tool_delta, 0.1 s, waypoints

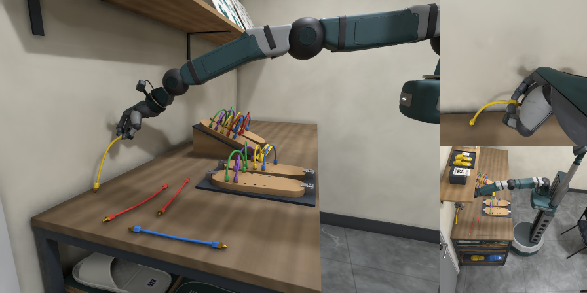R -290 175 756, -38 85 -37, -70 0 72, 2, tips 17 34 107, 18 57 108, 6 44 66. Base. Camera 307, 0 25 97, 100 -1 0

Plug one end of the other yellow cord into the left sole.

R509500485501500499498t500502499i501498499m500500500 B500500500
